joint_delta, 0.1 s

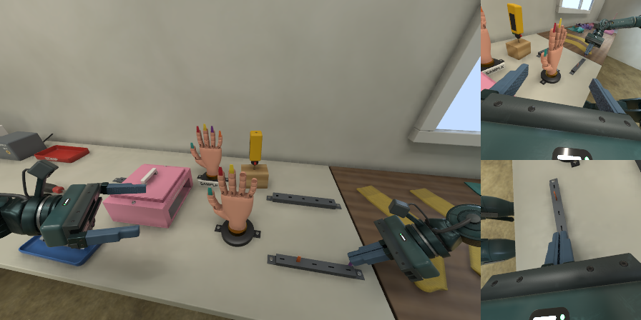R joints 58 92 -77 120 -54 51 -72, 346 -269 64, 12 70 -71, 98 -18 -1, 1. L joints 86 93 -98 124 -15 39 -90, 381 209 199, 31 -93 -22, -95 -31 0, 110. Torso joints 266. Base. Camera 119 -1 476, 85 -1 -53, -1 -100 0

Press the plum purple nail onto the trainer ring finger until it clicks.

R539494555534488544599499
